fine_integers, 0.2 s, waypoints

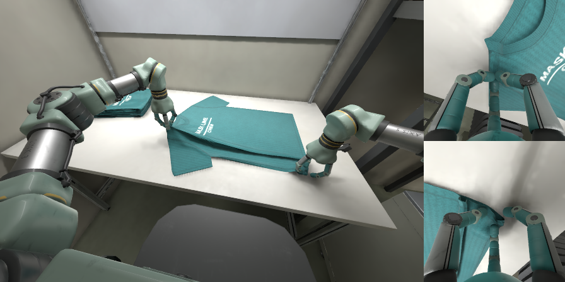R 497 -296 15, 0 0 -100, -98 21 0, 33, tips 0 -23 146, 23 13 147, -20 12 146. L 580 317 80, -1 0 -100, 87 -50 -1, 1, tips 0 10 143, 6 -4 142, -7 -4 143. Base. Camera 105 16 492, 70 13 -70, 19 -98 0
49683,-29608,1514,-19712,24389,21,3263,0,-2323,14584,2273,1322,14669,-2040,1151,14565,58035,31651,7974,-27110,-15681,113,110,0,997,14317,610,-376,14203,-733,-433,14251,0,0,0

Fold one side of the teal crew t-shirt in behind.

49689,-29626,1163,-19754,24429,66,0,0,-700,13876,-158,-45,13362,85,-62,13409,58093,31625,7960,-27102,-15680,124,2353,0,-1300,12723,-2024,1210,11816,2041,1159,11759,10,5,0
